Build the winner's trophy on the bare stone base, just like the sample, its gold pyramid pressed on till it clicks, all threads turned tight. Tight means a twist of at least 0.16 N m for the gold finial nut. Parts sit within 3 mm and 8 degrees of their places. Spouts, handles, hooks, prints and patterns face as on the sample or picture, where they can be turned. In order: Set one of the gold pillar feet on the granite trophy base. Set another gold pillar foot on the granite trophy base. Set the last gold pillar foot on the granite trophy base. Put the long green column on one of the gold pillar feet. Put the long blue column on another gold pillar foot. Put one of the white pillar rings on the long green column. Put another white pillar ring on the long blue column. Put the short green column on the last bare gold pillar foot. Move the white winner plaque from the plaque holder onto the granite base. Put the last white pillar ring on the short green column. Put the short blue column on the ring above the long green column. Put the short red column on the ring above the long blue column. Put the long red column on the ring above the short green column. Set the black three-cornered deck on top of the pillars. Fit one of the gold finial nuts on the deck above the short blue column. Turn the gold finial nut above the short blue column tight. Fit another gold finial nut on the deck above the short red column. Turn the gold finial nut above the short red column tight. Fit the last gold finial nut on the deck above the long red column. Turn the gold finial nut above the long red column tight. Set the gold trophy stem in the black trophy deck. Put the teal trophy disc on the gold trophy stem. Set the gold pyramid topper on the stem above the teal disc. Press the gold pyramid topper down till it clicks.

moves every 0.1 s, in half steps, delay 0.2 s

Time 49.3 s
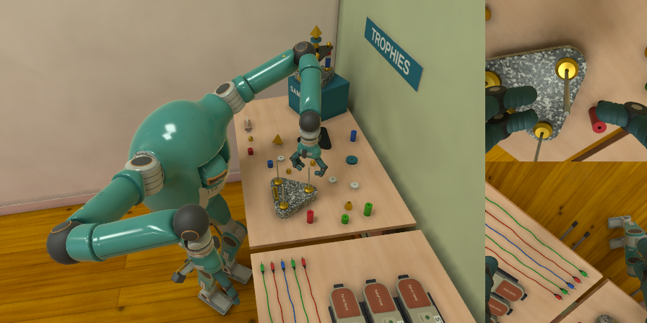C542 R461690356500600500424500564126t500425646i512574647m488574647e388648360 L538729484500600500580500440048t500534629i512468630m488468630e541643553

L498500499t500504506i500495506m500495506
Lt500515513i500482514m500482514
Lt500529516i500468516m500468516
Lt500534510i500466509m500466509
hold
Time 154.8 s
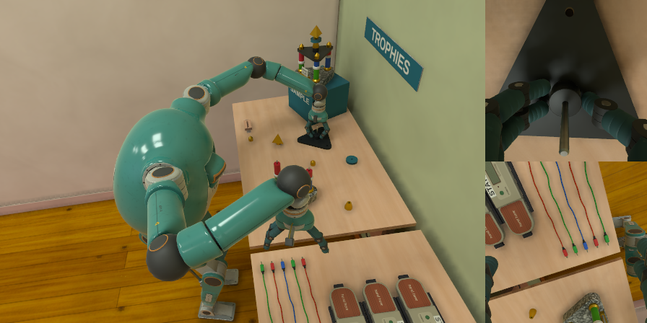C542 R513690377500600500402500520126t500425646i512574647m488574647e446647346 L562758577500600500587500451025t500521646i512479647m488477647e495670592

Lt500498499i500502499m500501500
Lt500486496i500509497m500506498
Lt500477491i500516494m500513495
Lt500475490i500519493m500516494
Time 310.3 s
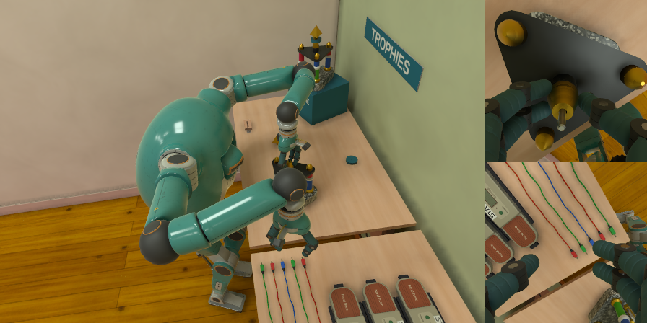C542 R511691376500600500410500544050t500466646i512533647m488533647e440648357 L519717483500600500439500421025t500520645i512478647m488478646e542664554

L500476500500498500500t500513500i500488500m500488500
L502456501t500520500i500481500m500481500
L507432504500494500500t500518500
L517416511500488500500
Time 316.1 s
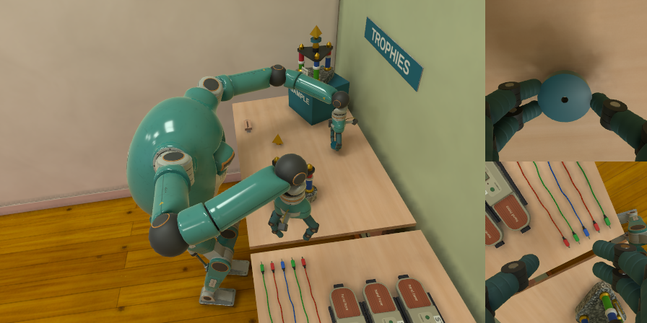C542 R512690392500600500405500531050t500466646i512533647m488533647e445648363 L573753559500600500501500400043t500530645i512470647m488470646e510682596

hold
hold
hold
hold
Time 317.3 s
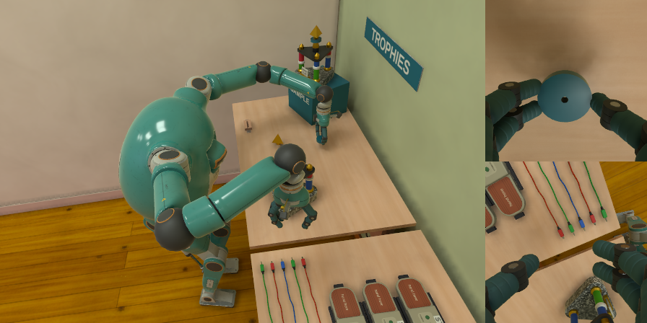C542 R513691396500600500404500528050t500466646i512533647m488533647e446648364 L562748558500600500505500400043t500530645i512470647m488470646e502679600

L451438423
L449438422
L451438423
L451438423
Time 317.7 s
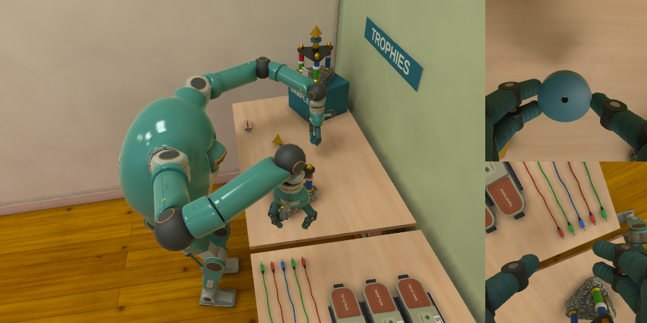C542 R513691396500600500404500528050t500466646i512533647m488533647e446648364 L552735542500600500505500400043t500530645i512470647m488470646e503674598

L451436423
L451438423
L451438423
L451440423
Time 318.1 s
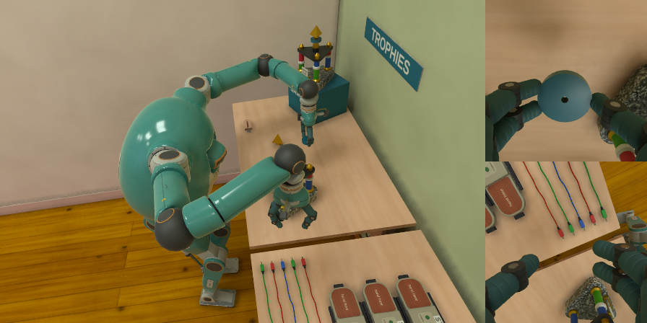C542 R513691396500600500404500528050t500466646i512533647m488533647e446648364 L540721525500600500505500400043t500530645i512470647m488470646e507668591

L452438421e519462444
L452438421
L449438422
L449440422
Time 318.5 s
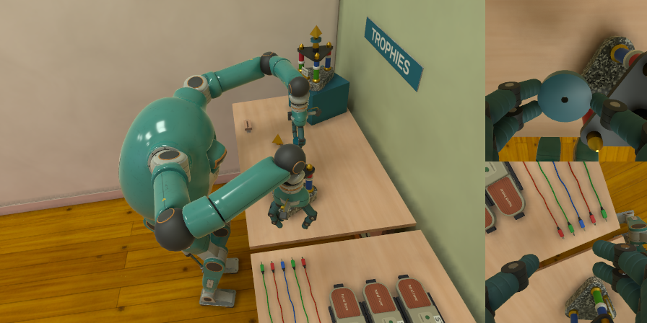C542 R513691396500600500404500528050t500466646i512533647m488533647e446648364 L529707508500600500505500400043t500530645i512470647m488470646e511661579

L450446420
L450460420
L454476427
L467502448
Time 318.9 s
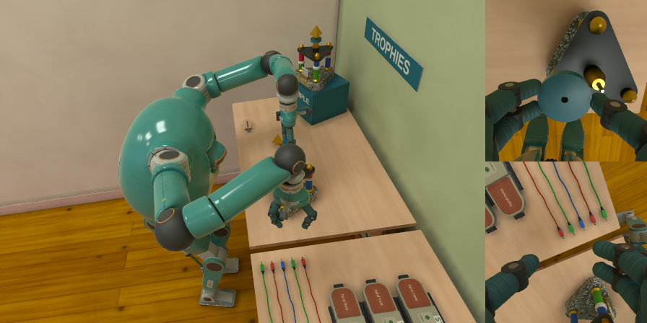C542 R513691396500600500404500528050t500466646i512533647m488533647e446648364 L518696490500600500505500400043t500530645i512470647m488470646e513654563

L482524474
L493522492
L499508497498502499500
hold
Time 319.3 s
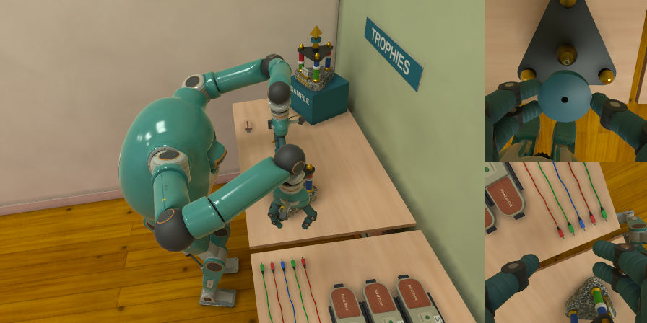C542 R513691396500600500404500528050t500466646i512533647m488533647e446648364 L513698483500600500505500400043t500530645i512470647m488470646e513654556

hold
L517506502
L532510504
L533514502
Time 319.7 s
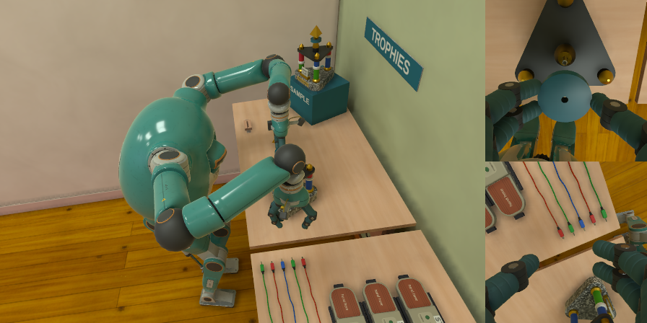C542 R513691396500600500404500528050t500466646i512533647m488533647e446648364 L514699483500600500504500400043t500530645i512470647m488470646e513655556

L524516502
L513516501
L504512500
L500512500
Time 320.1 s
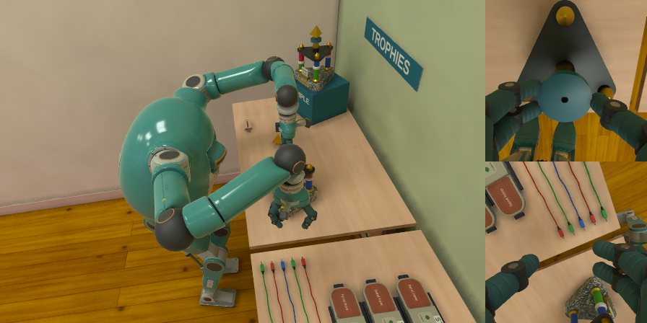C542 R513691396500600500404500528050t500466646i512533647m488533647e446648364 L519702483500600500504500400043t500530645i512470647m488470646e514657557

L498512499
L500510500
L500508500
L500506500
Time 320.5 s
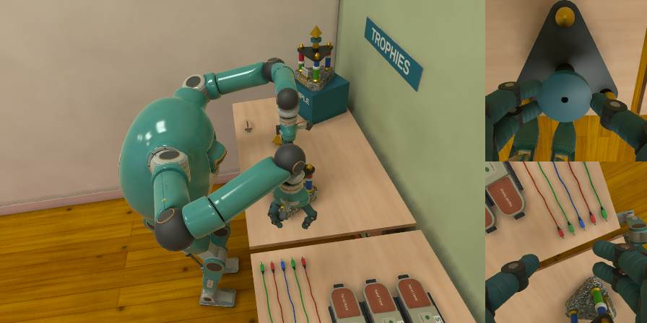C542 R513691396500600500404500528050t500466646i512533647m488533647e446648364 L519704483500600500504500400043t500530645i512470647m488470646e514658557

hold
hold
hold
L500508500
L500516500
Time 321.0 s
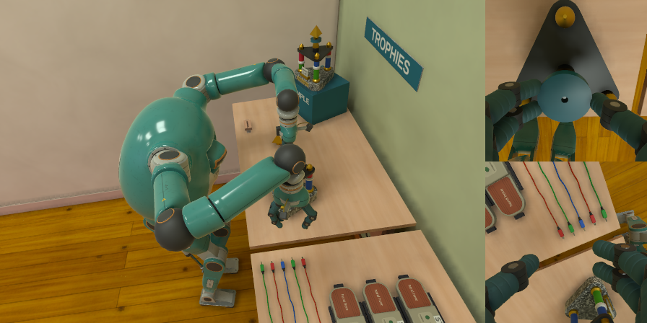C542 R513691396500600500404500528050t500466646i512533647m488533647e446648364 L519705483500600500504500400043t500530645i512470647m488470646e514659557

L500520500
L500516500
hold
L500502500
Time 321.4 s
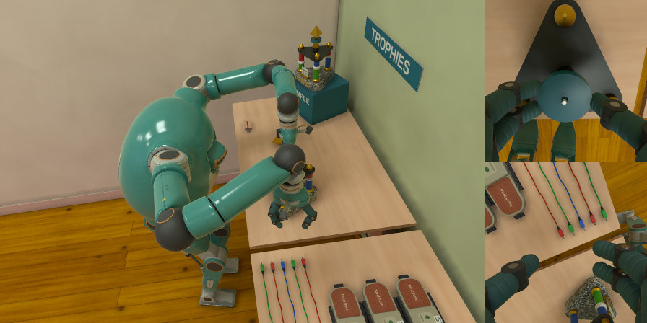C542 R513691396500600500404500528050t500466646i512533647m488533647e446648364 L519709483500600500504500400043t500530645i512470647m488470646e514661557

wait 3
L500498500t500493499i500506499m500505499
Lt500499500i500501500m500501500
L500498500t500501500i500498500m500498500
L500498500t500502500i500497500m500497500
L500496500t500503500i500496500m500496500
L500492500t500508500i500493500m500492500
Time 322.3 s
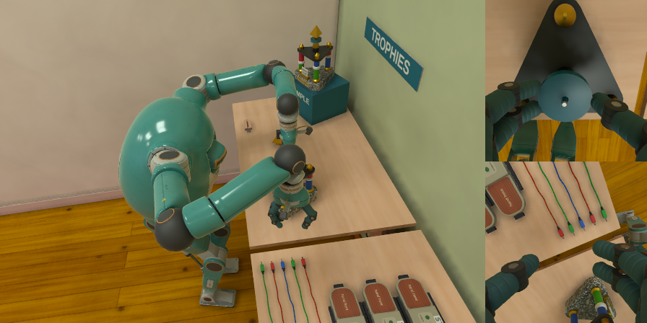C542 R513691396500600500404500528050t500466646i512533647m488533647e446648364 L519709483500600500504500400047t500532646i512468647m488469647e514661557

L500478500t500512500i500489500m500488500
L500460504
L498444524502504501500t500506500
L497442546500508500500m500498500
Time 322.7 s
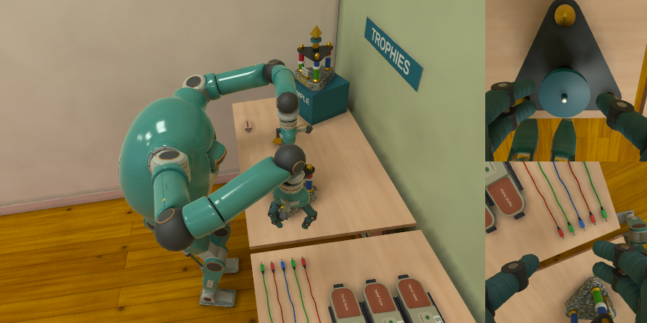C542 R513691396500600500404500528050t500466646i512533647m488533647e446648364 L519705483500600500504500400065t500542646i512459647m488459647e514658557

L495472572500510500500
L494508595500510500500
L494536599502508501500
L494548595502508501500
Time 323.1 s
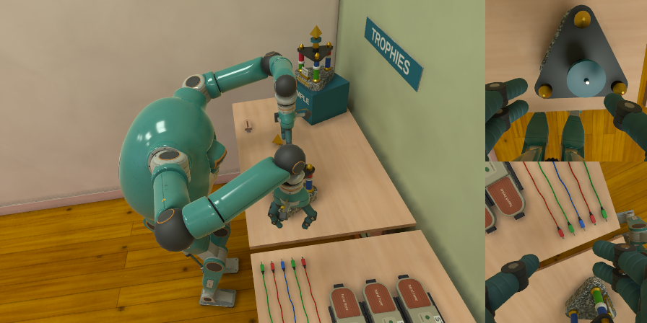C542 R513691396500600500404500528050t500466646i512533647m488533647e446648364 L519697496500600500498500400072t500545646i512456647m488456647e512656571

L494552590500510500500e470524593
L494554590500510500500
L493556592502510501500
L493556592501510503500
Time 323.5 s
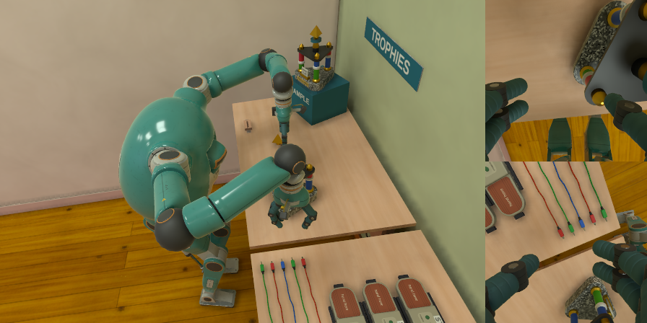C542 R513691396500600500404500528050t500466646i512533647m488533647e446648364 L518707517501600500491500400072t500545646i512456647m488456647e506662592

L494554590500510500500
L494554590500510500500
L493556592500510500500
L493556592500508500500
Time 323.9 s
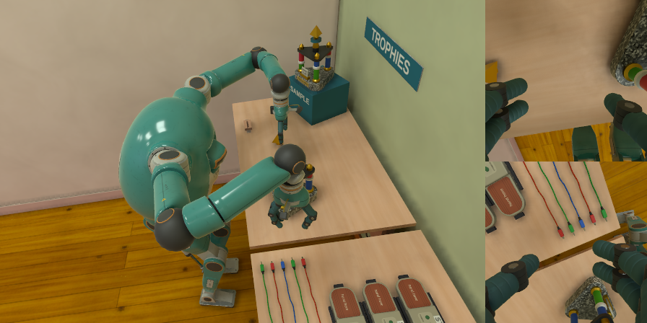C542 R513691396500600500404500528050t500466646i512533647m488533647e446648364 L516720537500600500483500401072t500545646i512456647m488456647e494667611

L493556592502508501500
L494554590502510501500e433488548
L495550584500510500500
L494546577500508500500
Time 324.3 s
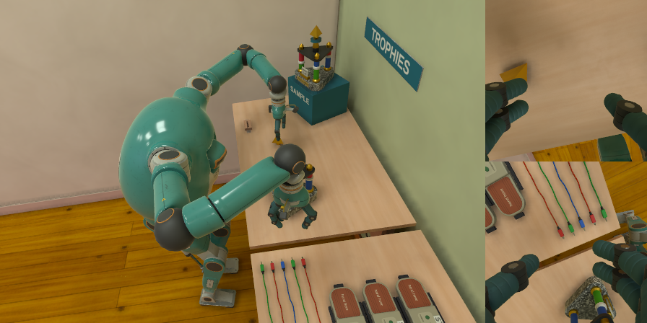C542 R513691396500600500404500528050t500466646i512533647m488533647e446648364 L515732557499600500477500403072t500545646i512456647m488456647e479666624

L496536562501506498500
L496526541
L498512520500502500500
hold
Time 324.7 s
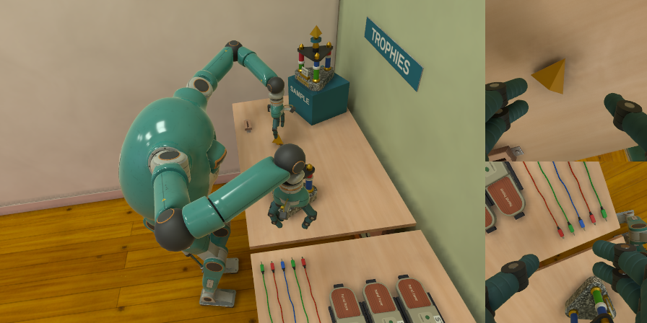C542 R513691396500600500404500528050t500466646i512533647m488533647e446648364 L514741572500600500471500404072t500545646i512456647m488456647e469664629

hold
L500500500
L500504500t500496500i500504500m500504500
L502518508t500488500i500512500m500512500
L504536514t500488500i500512500m500512500
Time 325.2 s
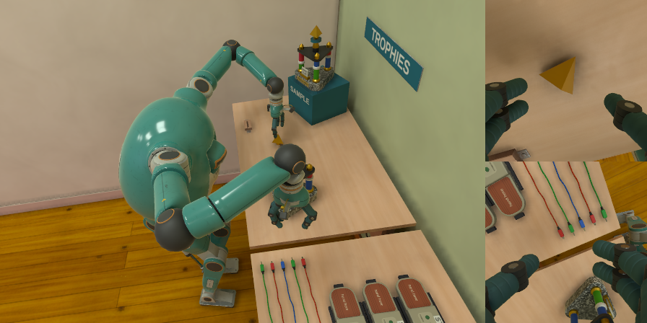C542 R513691396500600500404500528050t500466646i512533647m488533647e446648364 L514742574500600500470500404072t500545646i512456647m488456647e468664629

L502554508t500488500i500512500m500512500
L501566503500502500500t500488500i500512500m500512500
L500560500t500489500i500512500m500512500
L500544500t500491498i500507499m500507499
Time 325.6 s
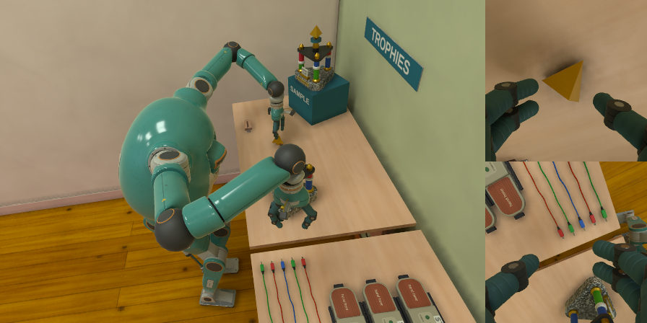C542 R513691396500600500404500528050t500466646i512533647m488533647e446648364 L515752576500600500470500405045t500531646i512469647m488469647e470669629

L498522499t500497500i500503500m500503500
L499510502t500495499i500504499m500504499
Lt500489497i500509498m500510498
Lt500482493i500515495m500515495
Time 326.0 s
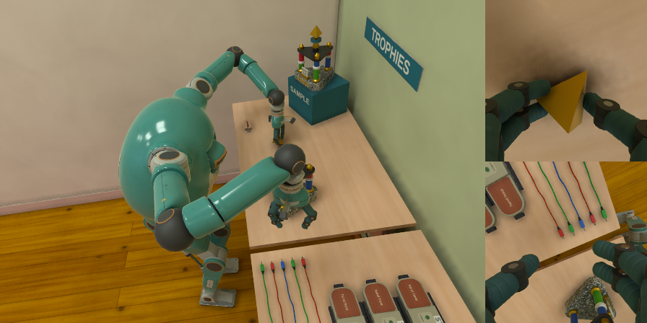C542 R513691396500600500404500528050t500466646i512533647m488533647e446648364 L515758576500600500470500405029t500523645i512477647m488476646e471672629

Lt500480493i500515495m500516495
Lt500481493
L499504502t500482494i500513496
L499488502500498500500m500514496
L500464500500494500500i500512496
L502430492500488500500t500486495i500510497m500512497
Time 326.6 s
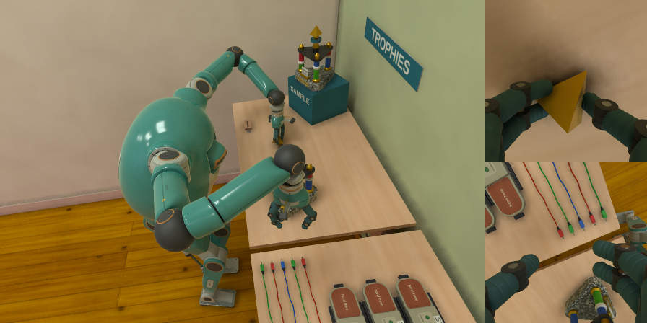C542 R513691396500600500404500528050t500466646i512533647m488533647e446648364 L515758576500600500470500405026t500521645i512479646m488478646e471671629

L501410485500482500500t500490497i500507498m500509498
L500404470500480500500t500491497e504460493
L501404457502478501500e518470487
L501408444502476501500t500491497i500506498m500508498
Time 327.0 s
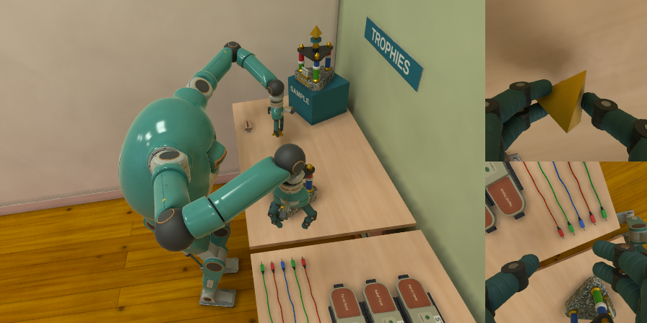C542 R513691396500600500404500528050t500466646i512533647m488533647e446648364 L515740572500600500482500402027t500522645i512479646m488477646e469664629

L500416434499476502500
L501424423500478500500t500492498
L501434416500478500500t500491497i500507498
L502442410500476500500t500489496i500508497m500509497
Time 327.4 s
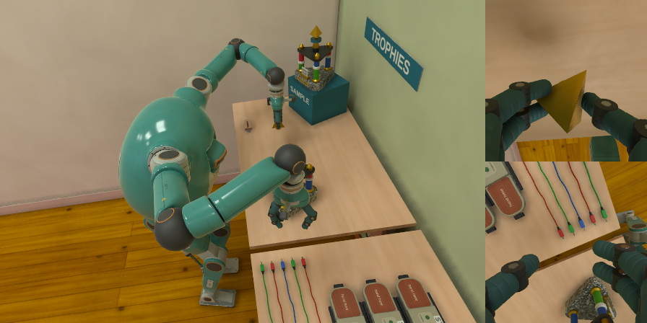C542 R513691396500600500404500528050t500466646i512533647m488533647e446648364 L515721558500600500500500400027t500522645i512479646m488477646e479662623

L502448405499476502500t500491497i500507498m500508498e576492432
L502456401499478502500t500492497i500506498m500507498e574488424
L501462398500478500500e571490416
L499466397500476500500e563484409
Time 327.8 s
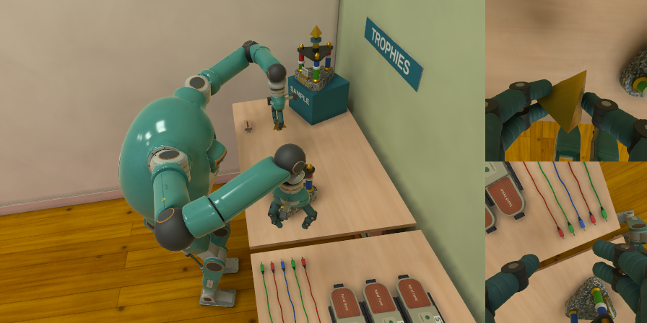C542 R513691396500600500404500528050t500466646i512533647m488533647e446648364 L515709537500600500517500401027t500522645i512479646m488477646e495660608

L500468395500476500500m500508498
L500468395498476499500t500491497
L500472395498476499500i500507498
L499472397500478500500
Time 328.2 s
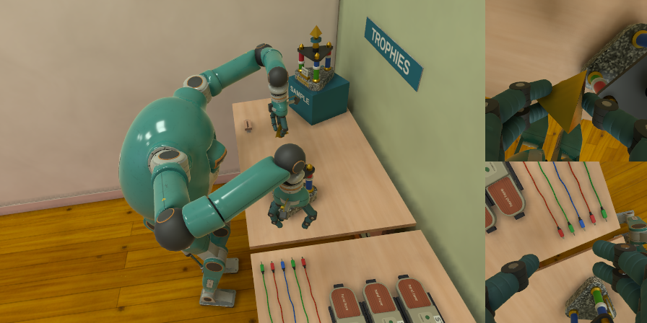C542 R513691396500600500404500528050t500466646i512533647m488533647e446648364 L514702514500600500534500406027t500522645i512479646m488477646e507657587

L500472395500478500500
L500478400498478499500
L500486409498480499500
L501500432498486499500
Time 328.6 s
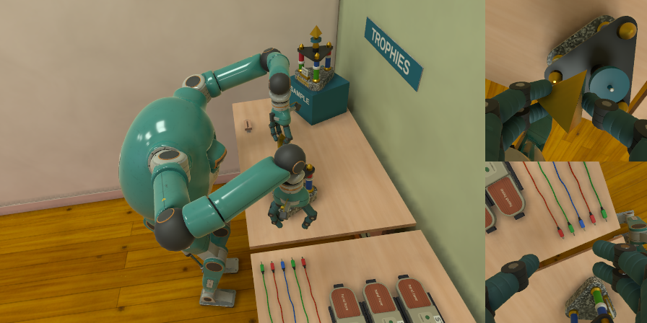C542 R513691396500600500404500528050t500466646i512533647m488533647e446648364 L514696491500600501550501413027t500522645i512479646m488477646e512652564

L500508454498490499500
L500508479
L500504496500498500500
hold
